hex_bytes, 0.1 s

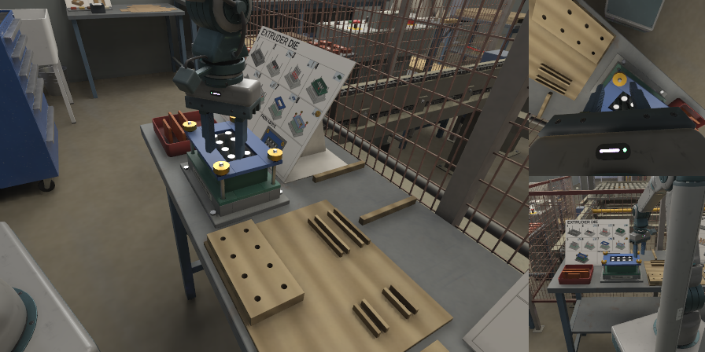R -60 276 478, 0 100 1, -94 -1 33, 46. Base. Camera 427, 2 57 82, 100 -3 0

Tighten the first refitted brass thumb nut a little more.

80A80E82A8017FD71A950800800800
